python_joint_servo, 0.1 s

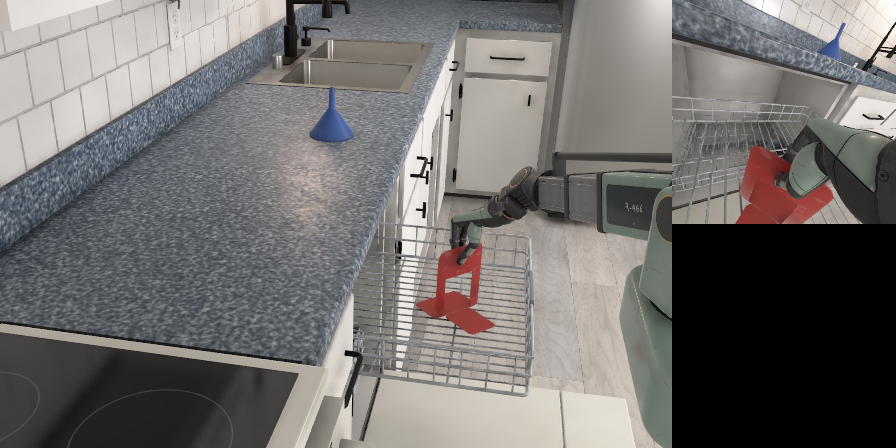R joints 68 71 108 108 42 -48 -48, 405 -563 754, 20 17 -96, 78 -62 6, 0, tips 15 38 124, 21 50 125, 3 48 124, -12 46 121. Torso joints 631. Camera 349 937 1518, 19 -89 -42, -98 -22 0
arm.servo_j([1.185, 1.239, 0.108, 0.108, 0.736, -0.830, -0.832])
arm.gripper.move(0.000)
arm.move_thumb(0.015, 0.038, 0.124)
arm.move_index(0.021, 0.050, 0.125)
arm.move_middle(0.003, 0.048, 0.124)
arm.move_ring(-0.012, 0.046, 0.121)
torso.move(0.631)

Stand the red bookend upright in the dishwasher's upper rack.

arm.servo_j([1.185, 1.226, 0.109, 0.110, 0.742, -0.819, -0.843])
arm.move_thumb(0.019, 0.076, 0.102)
arm.move_index(0.018, 0.024, 0.112)
arm.move_middle(0.005, 0.041, 0.120)
arm.move_ring(-0.012, 0.041, 0.118)
